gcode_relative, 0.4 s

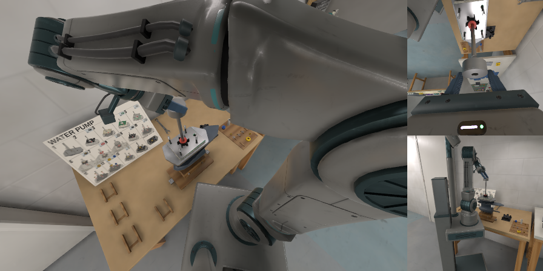R 278 287 476, 50 -40 -76, 62 78 0, 58. Base. Head 9 55. Camera -5 161 740, 57 9 -82, 15 -99 0

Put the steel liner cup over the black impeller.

G91 G1 X-0.2 Y0.3 Z-16.4 A0.0 B0.0 C0.0 S54.4
